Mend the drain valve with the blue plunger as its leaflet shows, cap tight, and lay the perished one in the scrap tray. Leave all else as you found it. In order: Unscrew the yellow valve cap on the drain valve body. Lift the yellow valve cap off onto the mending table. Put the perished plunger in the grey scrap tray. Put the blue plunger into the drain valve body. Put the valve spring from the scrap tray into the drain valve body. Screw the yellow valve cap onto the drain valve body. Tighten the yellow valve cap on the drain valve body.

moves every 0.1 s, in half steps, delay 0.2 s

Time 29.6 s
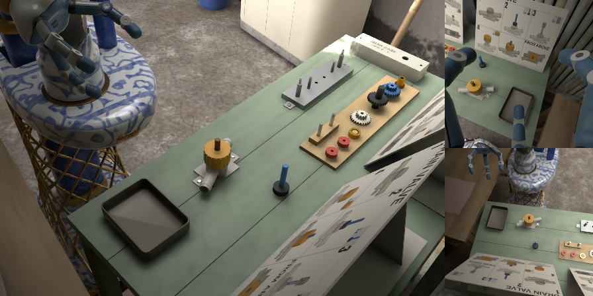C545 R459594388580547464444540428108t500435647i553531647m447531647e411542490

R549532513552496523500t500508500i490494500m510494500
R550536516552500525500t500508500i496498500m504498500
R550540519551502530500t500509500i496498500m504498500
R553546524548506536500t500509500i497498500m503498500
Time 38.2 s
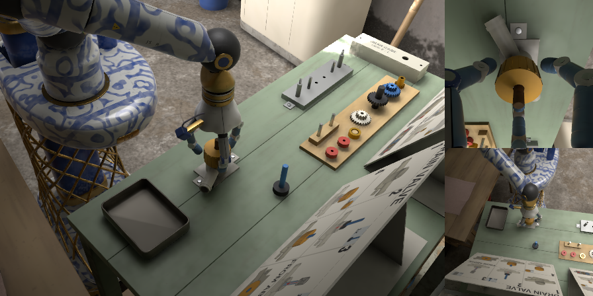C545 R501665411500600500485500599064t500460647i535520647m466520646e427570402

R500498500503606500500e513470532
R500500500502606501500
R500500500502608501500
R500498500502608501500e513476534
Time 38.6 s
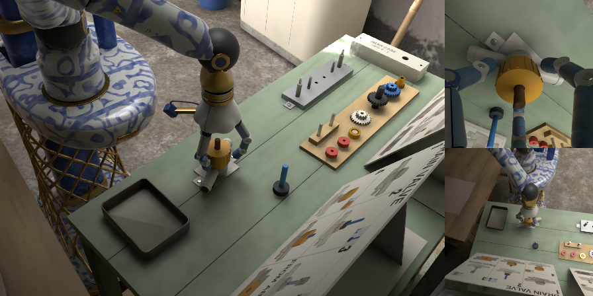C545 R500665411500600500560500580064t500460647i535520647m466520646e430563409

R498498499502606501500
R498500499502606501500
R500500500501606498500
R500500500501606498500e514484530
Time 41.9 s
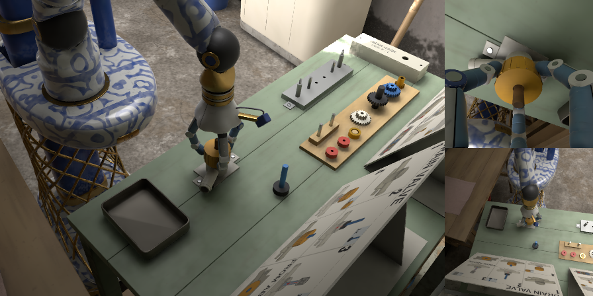C545 R500665411500600499435500424048t500468646i528516646m472516646e443550436

R498498499497394500500
R498498499497394500500
R498498499498392499500e482508472
R498498499498394499500
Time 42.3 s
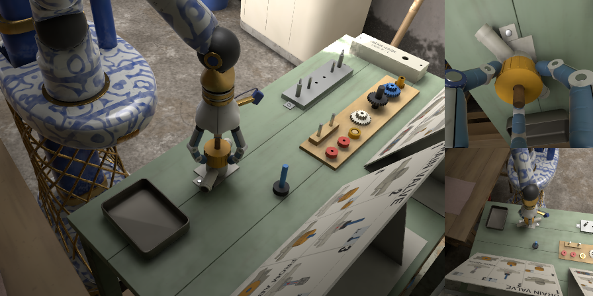C545 R500665411500600500509500400048t500468646i528516646m472516646e440551431

R498498499498394499500
R498498499498394499500
R498498499498394499500e482516466
R500498500498394499500
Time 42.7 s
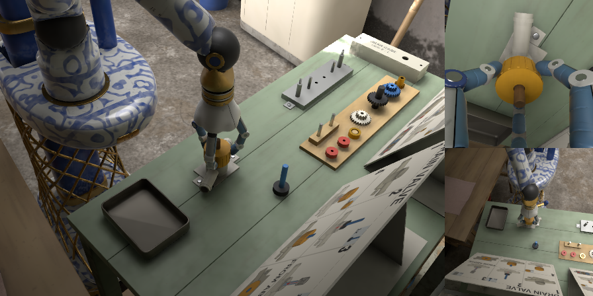C545 R500665411500600500578500437048t500468646i528516646m472516646e437553425

R500498500498394499500
R500498500498392499500
R500498500498392499500e480524462
R500498500498394499500
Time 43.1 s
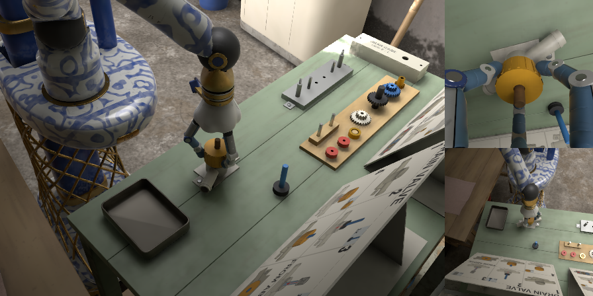C545 R500665411500600500599500512048t500469646i528516646m472517646e434556418

R500498500498394499500
R500498500498394499500
R500498500500392497500
R500498500500394497500e481536460
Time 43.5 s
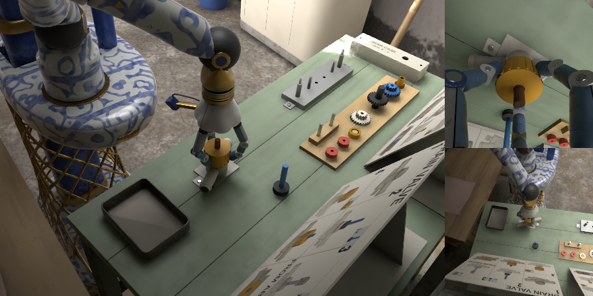C545 R500665411499600499561501579048t500469646i528516646m472517646e430562411

R500498500498394499500
R500498500498392499500
R500498500500392500500
R500498500500394500500e489540470
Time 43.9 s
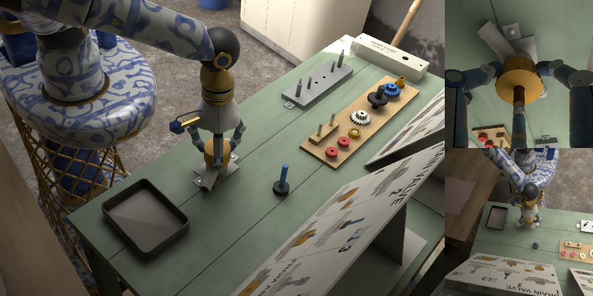C545 R500665410500600499485501599048t500469646i528517646m472516646e427569403

R499498502498394499500
R499496502500392497500
R499498502498392499500
R499498502498394499500e495540475
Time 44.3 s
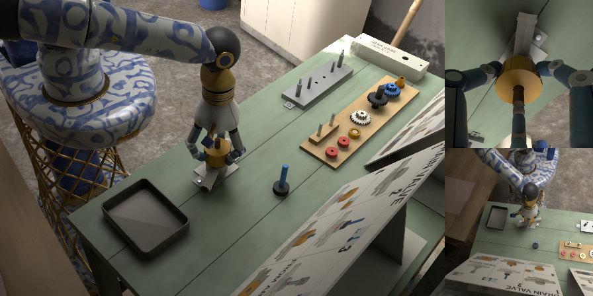C545 R501665410500600499419500558048t500468646i527516646m472516646e425577397

R499496502500404500500t500514495i484489493m518491493
R499496502500442500500t500504499i495497499m505497499
R499498502t500499500i500501500m500501500
Rt500499500i501501500m499501500
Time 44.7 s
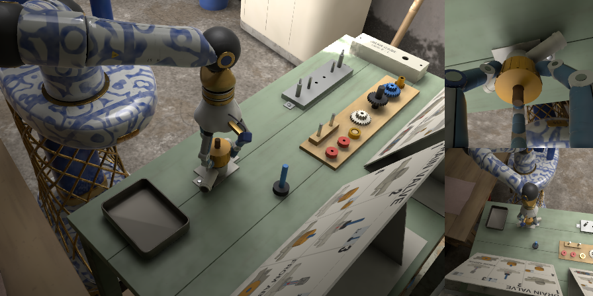C545 R501665410500600500401500490048t500468646i528516646m472516646e424585392

R500498500502510501500t500499500i501501500m498501500
R500498500502550501500t500499500i501501500m498501500
R500500500500588500500t500495500i504503500m495502500e500472516
R499500502500604500500t500494500m496502500
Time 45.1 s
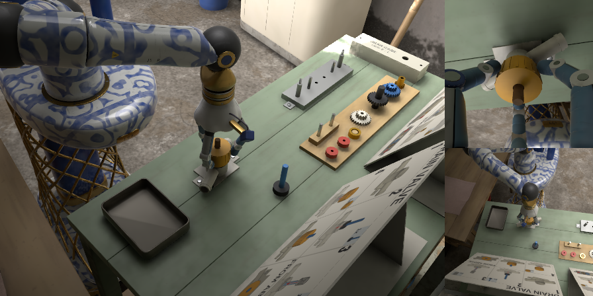C545 R501665411500600500400500494053t500465647i530517647m470517647e424585392

R500500500503606500500t500496500i504502500
R500498500503608500500e505466522
R500500500502608501500
R500500500502606501500
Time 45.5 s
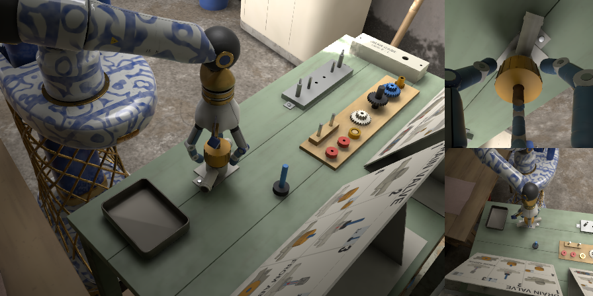C545 R501665411500600500424500565063t500460647i534520647m466519647e425578396

R500498500502606501500e508464531
R497498500502606501500
R500500500502606501500
R502500501502606501500e513468532
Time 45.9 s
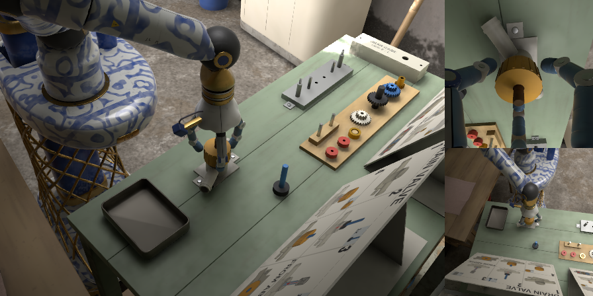C545 R500665411500600500494500600063t500460647i534520647m466520647e427570402

R500498500502606501500
R498498499502606501500
R500500500500606500500e514474533
R500500500500606500500
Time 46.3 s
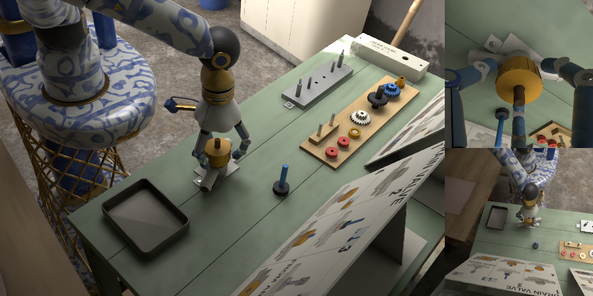C545 R500665411500600500568500574063t500460647i534520647m466520647e429563410

R500498500503606500500
R500498500503606500500
R500500500502606501500
R500500500502606501500e514484530
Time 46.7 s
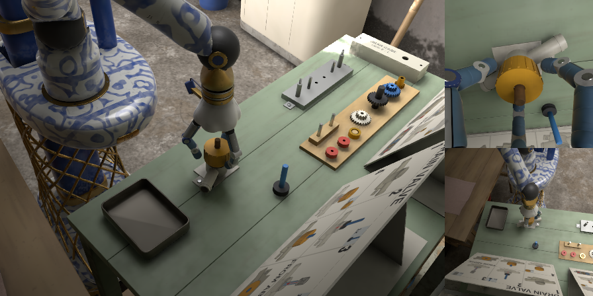C545 R500664411500600500600500503063t500460647i534520647m466520647e433557417

R500498500500606500500
R498498499501606498500
R500500500503606500500
R500500500502606501500e513492522
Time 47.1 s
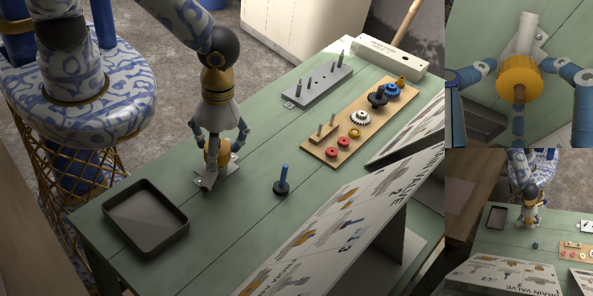C545 R500664411500600500572500430063t500460647i534520647m466520647e436553425

R500500500502606501500
R500498500501606498500
R500498500500606500500
R500500500502606501500
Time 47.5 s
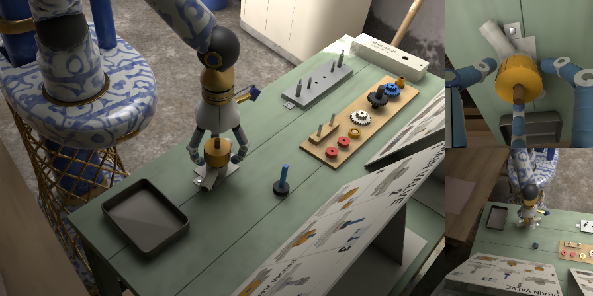C545 R500665411500600500500500400063t500460647i534520647m466520647e439551430

R500500500503606500500
R500498500501604498500e507496516
R500498500500604500500
R500500500502608501500
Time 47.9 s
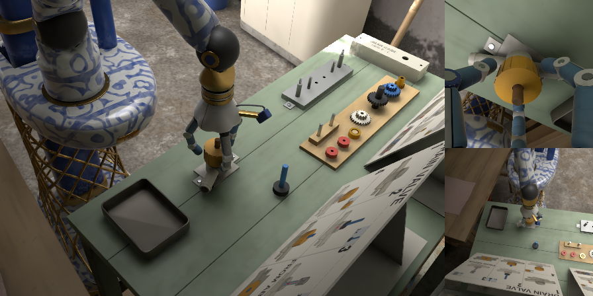C545 R500664411500600500428500430063t500460647i534520647m466520647e442550436

R500500500502598501500t500504500i497498500m503498500
R499500502500556500500t500505500i496497500m505498500
R499500502500518500500t500505500i496497500m505498500
Rt500505500i496497500m505498500
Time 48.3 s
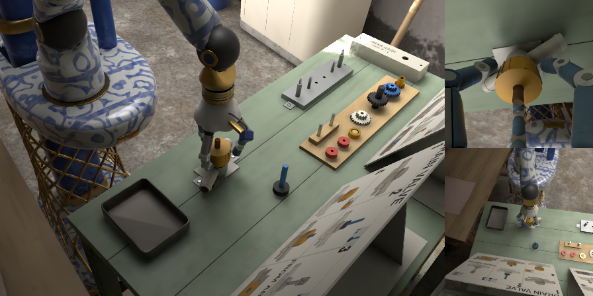C545 R500664411500600500400500496061t500462647i533519647m467519647e445549439

Rt500505500i496498500m505497500
Rt500501500i495498500m501499500
Rt500502499i498499499m502498499
Rt500510497i489494496m512493496
Rt500518494i480488492m521488491
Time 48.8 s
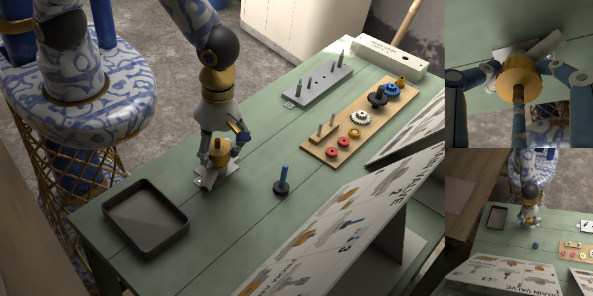C545 R500664411500600500400500498051t500466647i529517647m471517647e445549440

R500498500500490500500t500522492i475486489m526485488
R500498500500450500500i476486489
R500498500498412499500
R498498499498396499500
R498498499497394500500e487504476
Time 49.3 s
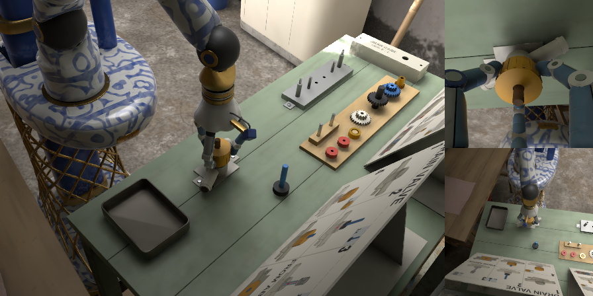C545 R500664411500600500403500474048t500468646i527516646m472517646e445549439

R498498499497394500500
R498498499498394499500
R500498500498392499500
R498498499498392499500
